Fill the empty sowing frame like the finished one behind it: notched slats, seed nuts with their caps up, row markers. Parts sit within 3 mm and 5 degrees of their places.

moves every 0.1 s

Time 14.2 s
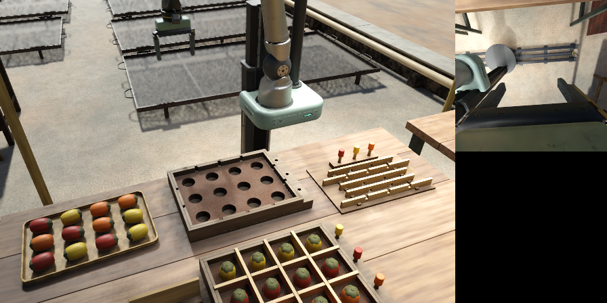C537 R449625558500600500407500463110e530559598

R500500500500500500460
R504501498500499500460
R510503495500497500460
R521507490500494500460
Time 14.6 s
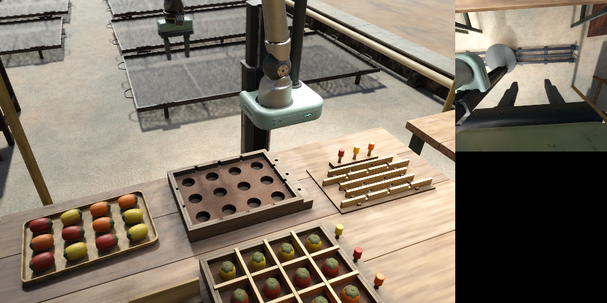C537 R451625557500600500408500461055e531559599

R534511485500491500466
R543514481500489500500
R546515479500488500500
R547515478500487500500
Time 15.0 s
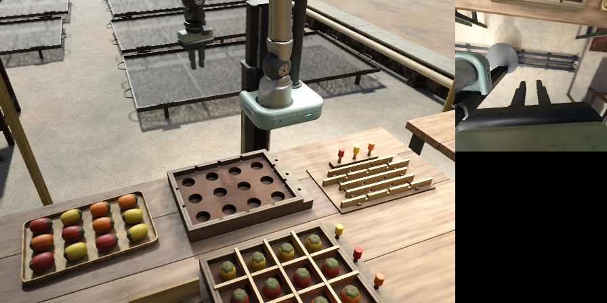C537 R471632549500600500417500445021e541558602

R548515477500487500500
R548515478500487500500
R547515478500487499500
R548515478500487499500
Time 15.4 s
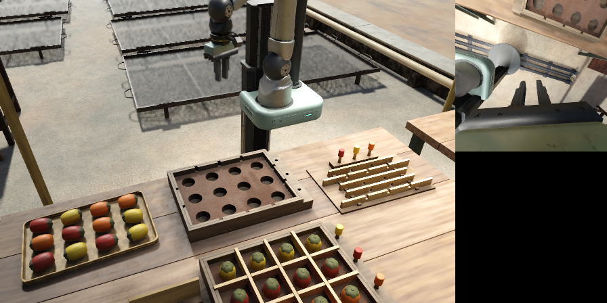C537 R492639539500600500429500429021e549558605

R548516478500487500500
R548516478500487500500
R547515478499487499500
R547515478499487499500
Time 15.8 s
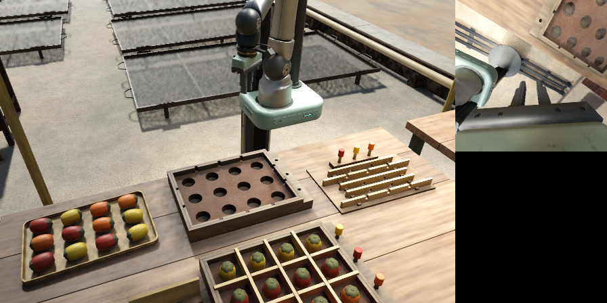C537 R514646530500600500445500417021e551558607

R548515478500487500500
R548516478500487500500
R548516478500487499500
R547515478500487499500
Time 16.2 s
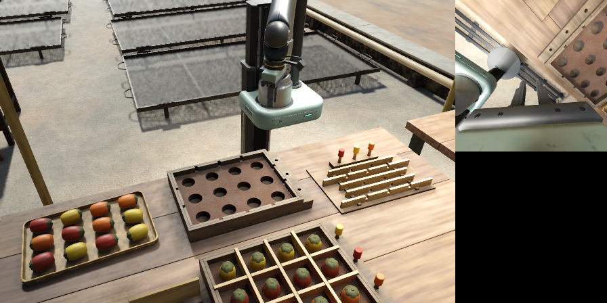C537 R535653521500600501462500407021e549558603

R547515477499487500500
R548515478499487500500
R548516478500487499500
R547516477500488499500e483506464
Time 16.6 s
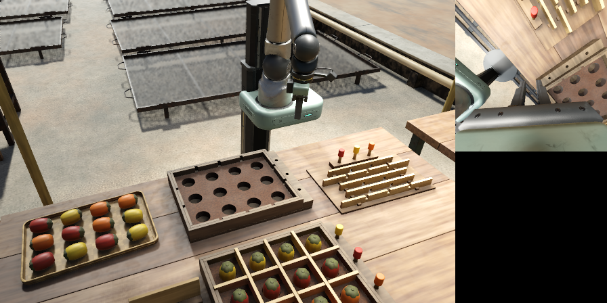C537 R556660511500600500481500402021e544559592

R547516478500488500500e483508461
R547515478499487500500
R549515478499486499500
R548516478500487499500
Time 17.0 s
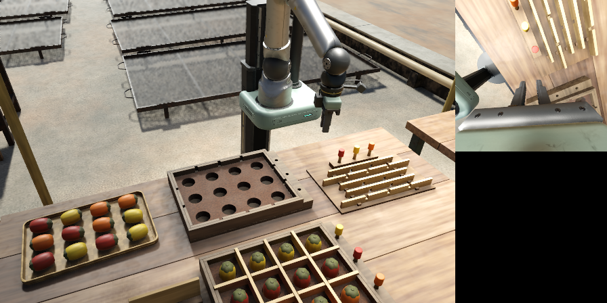C537 R575666503500600500499500400021e538564574

R547516478500487500500
R547516478500487500500
R548516478500487499500
R545516478499488499500
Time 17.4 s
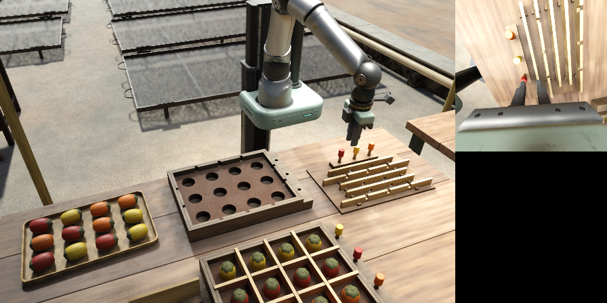C537 R599674492500600501521501402021e542573554

R543516480499488500500
R534514485499491500500
R522512490500494500500
R510507495
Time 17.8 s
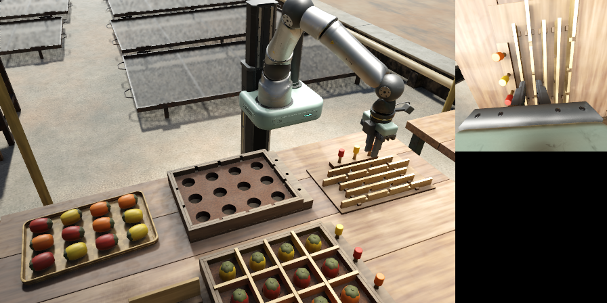C537 R611679487499600500532501405021e550582542

R503503498499499499500
hold
R499499500500500500500
hold
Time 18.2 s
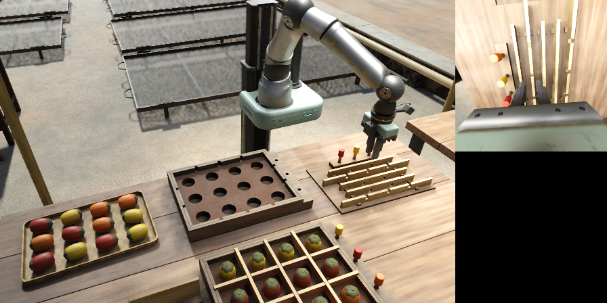C537 R612680487500600500533500406021e551583541

R500500500
R500504500
R500510500
R500519499
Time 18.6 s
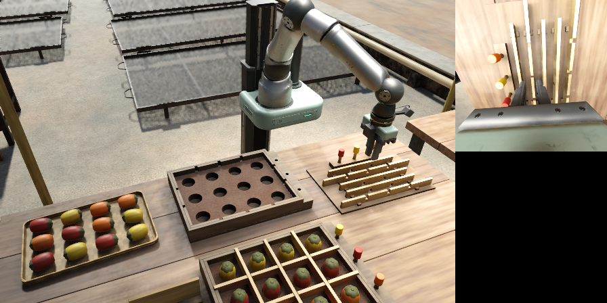C537 R612683487500600500533500406021e551583541

R500530498
R500533498
R499529499
R499522500
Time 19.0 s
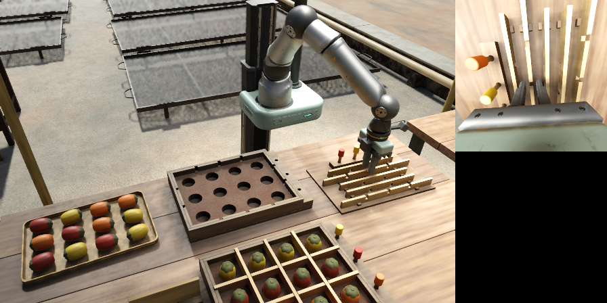C537 R611696486500600500533500406021e553589536

R500517500e500508492
R501509500e499505495
R500503500
hold
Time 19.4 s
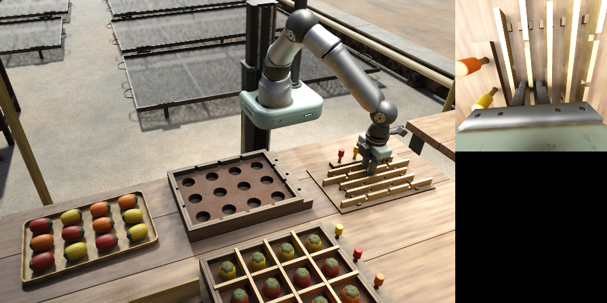C537 R612699486500600500533500406021e553591533

R500500500500500500479
R500500500
hold
hold
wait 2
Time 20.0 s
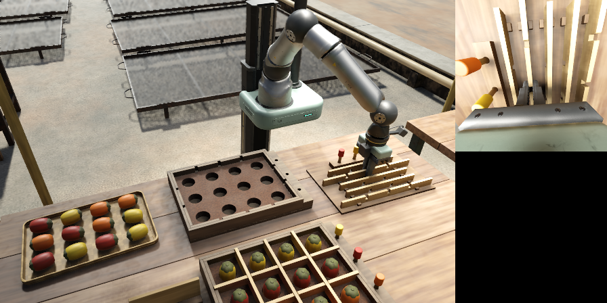C537 R612699486500600500533500406007e553591533

R500493500
R499483500
R495470499
R489461498
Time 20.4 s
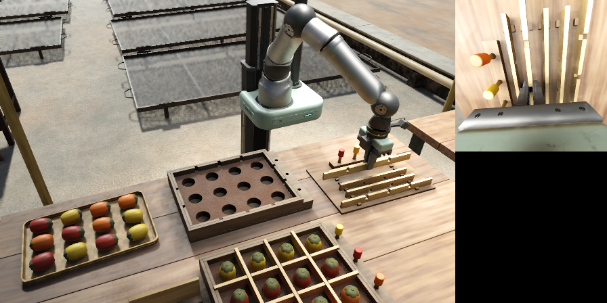C537 R611692486500600500533500406007e551588536

R474464497
R460474496
R451484495
R448492495500499500500
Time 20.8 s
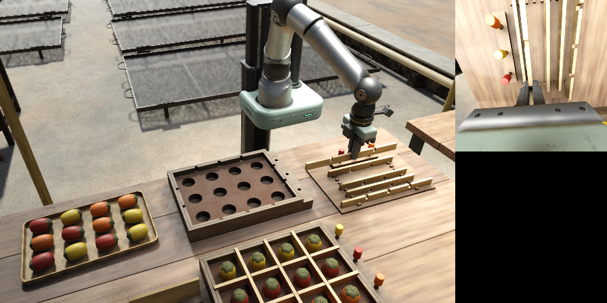C537 R592679483500600500533500406007e542580544

R447497494
R446499494e471497510
R446500494500500499500e472498509
R446501494e475499509
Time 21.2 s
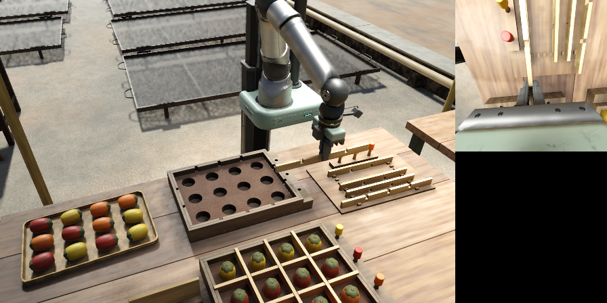C537 R572679481501600500534500406007e529578549

R447500494
R447500495501499500500
R446500494
R446500494
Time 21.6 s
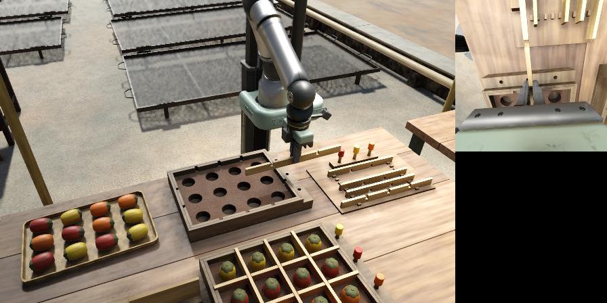C537 R545679477502600501535500406007e519578552

R446500494
R447500494
R447500494500500500500
R447500495
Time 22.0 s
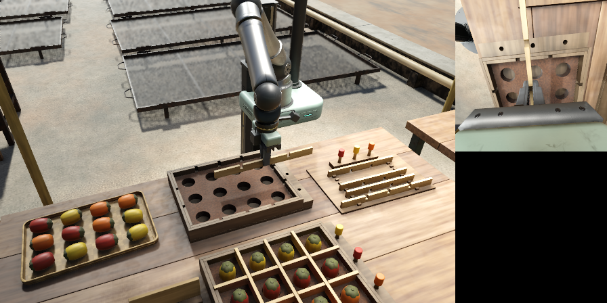C537 R522679475502600501535500406007e510580554

R446501495
R447502494500499500500e475514501
R451506494
R458510495
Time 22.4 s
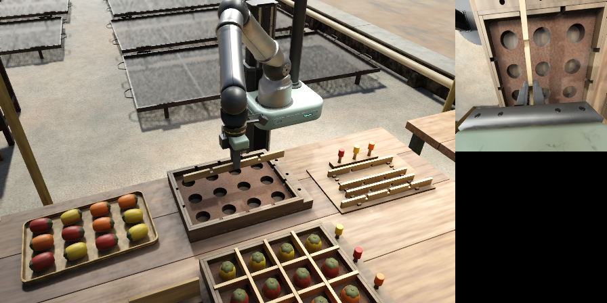C537 R499681472502600501536500407007e500586555

R475513497
R491514499
R499508500
R501502500
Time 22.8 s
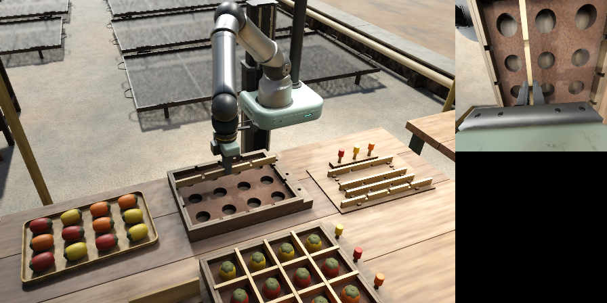C537 R495685471502600501536500407007e497590553

hold
R500500500500500499500
hold
hold
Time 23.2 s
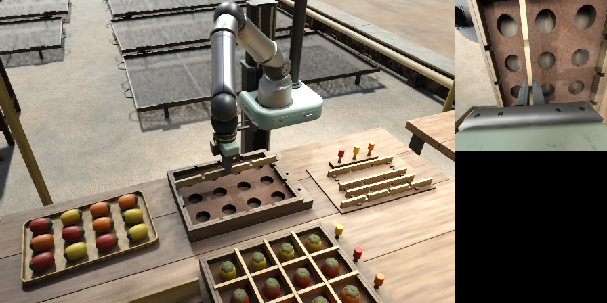C537 R495686471503600501536500407007e496590553

hold
R500501500
R500503500
R500504501
R500505501
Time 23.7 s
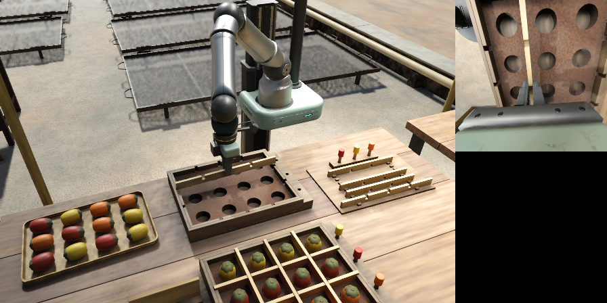C537 R495687471503600501536500407007e496590553

R500506500
R500506499
R500505499
R500505499
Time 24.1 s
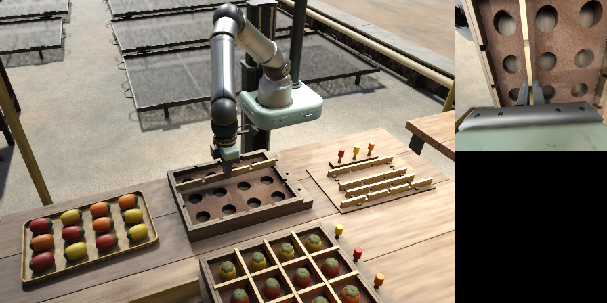C537 R495689471503600501536500407007e496591552

R500504500
R500504500500500501500
R500504500499500502500
R500504500
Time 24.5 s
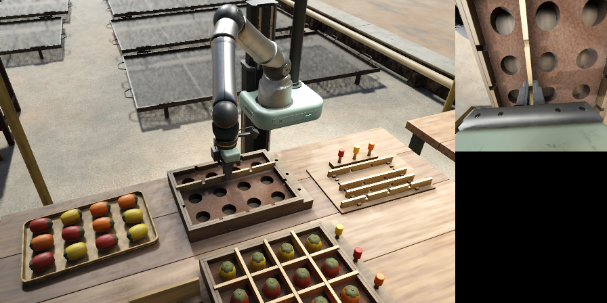C537 R495691471501600500536500407007e496591551

R500504500
R500504500500500501514
hold
hold
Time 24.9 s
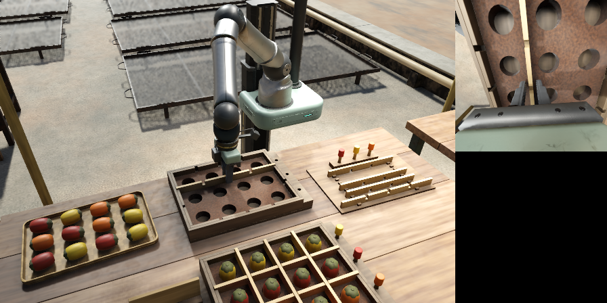C537 R495692471500600500536500407021e496591551

R500501500
hold
hold
hold
R500493500
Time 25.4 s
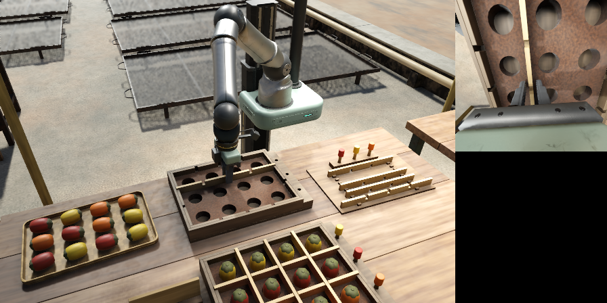C537 R495693471500600500536500407021e496592551

R501483500
R504470500
R510461499
R524461498
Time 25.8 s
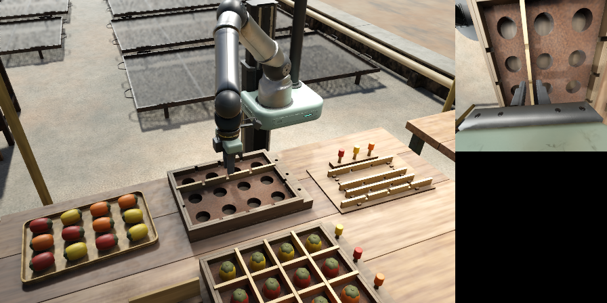C537 R497681471500600500536500407021e500587554

R537469497
R547480495
R551489495
R553496495500501500500
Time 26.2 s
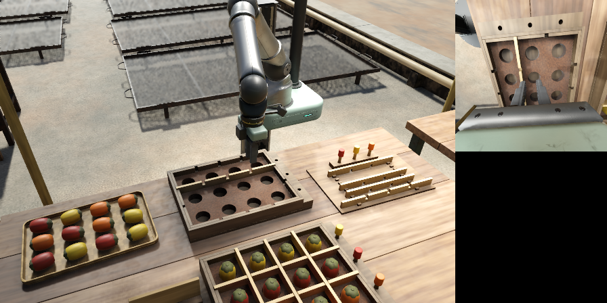C537 R516671469500600500536500407021e509581554

R553499495e517498490
R553500495
R553500495
R553500494
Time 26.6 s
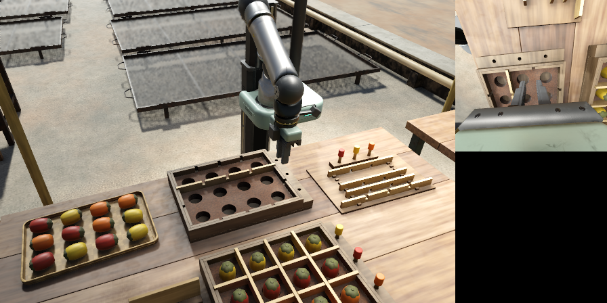C537 R537671468500600500535500406021e517581550

R553500494
R553500495
R553500495500501500500
R553501495
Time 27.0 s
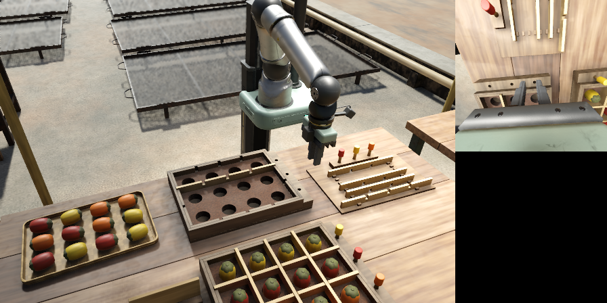C537 R563671466500600500534500406021e528582544

R553500494
R552500495
R552500495e525513484
R553500495e526515483
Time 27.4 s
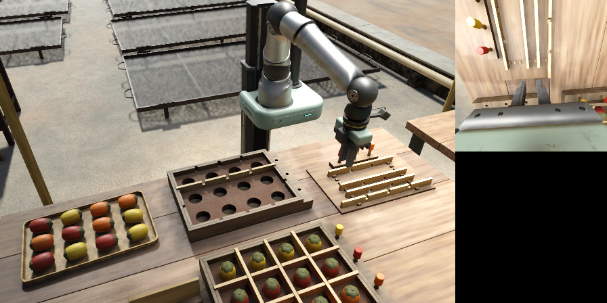C537 R584671464500600500534500406021e539587537

R553501494
R553505495
R551510495500501500500
R545518495
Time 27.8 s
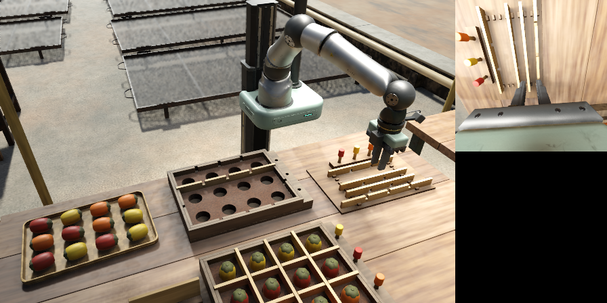C537 R610673462499600500534500406021e554595530

R537524496
R521523498
R509517499
R502509500
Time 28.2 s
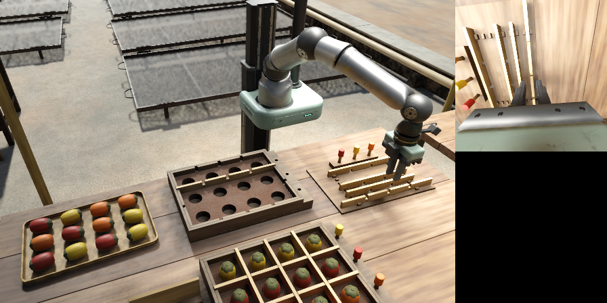C537 R620682461499600500533500406021e562602526

hold
hold
hold
R500509500
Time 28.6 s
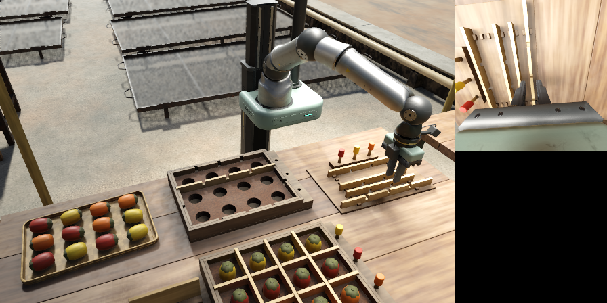C537 R620683461500600500533500406021e562602526

R499519500
R499529499
R500533500
R501529500
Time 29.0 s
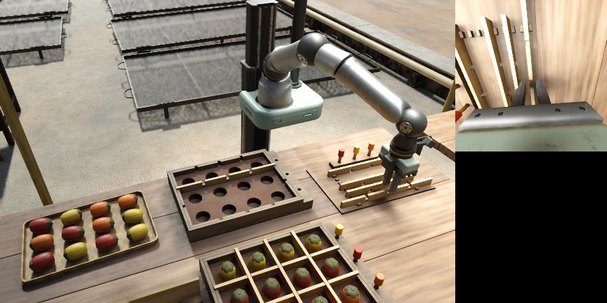C537 R620694461499600500533500406021e562607524

R500518500
R499509500
hold
hold
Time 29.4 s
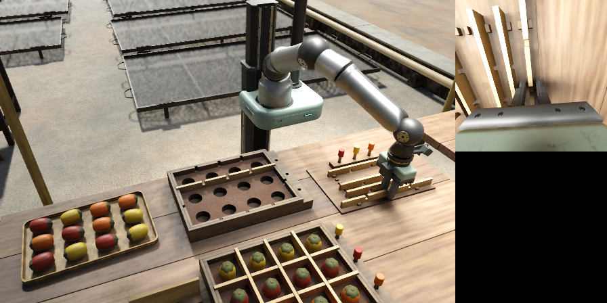C537 R620699461500600500533500406021e562609523

R500499500500500500479
hold
hold
hold
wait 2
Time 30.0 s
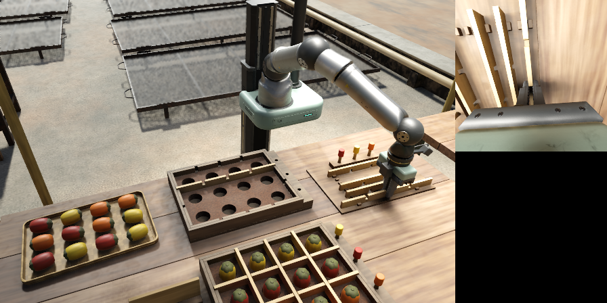C537 R620699461500600500533500406007e562609523

R500493500
R499484500
R494472500e491488506
R485465499
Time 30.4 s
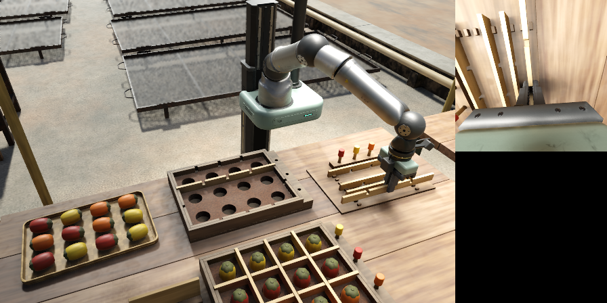C537 R619692461500600500533500406007e561606524

R469470498
R456481498
R448490497500499499500
R447495497
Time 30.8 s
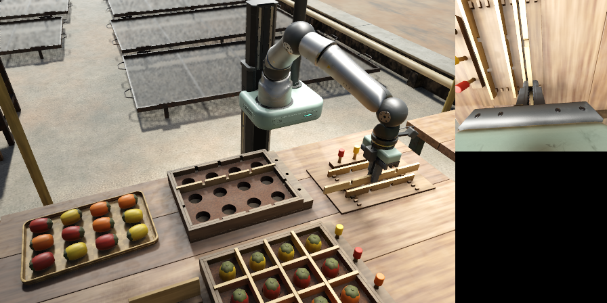C537 R602683460500600500534500406007e549597528

R447498497
R447499497
R447498497e469494508
R447498497
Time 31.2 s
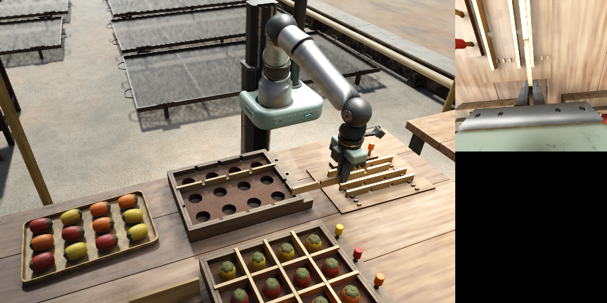C537 R581682458501600500534500406007e535593532

R447499497501500500500
R448499497
R447499497500499500500
R447498498
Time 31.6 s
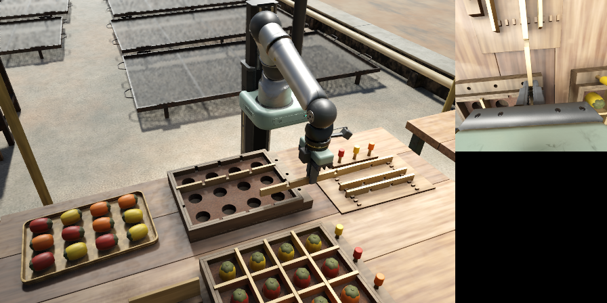C537 R558682456501600501534500406007e523592535

R447499498
R447499497
R447499497500500499500
R447499497e474509505
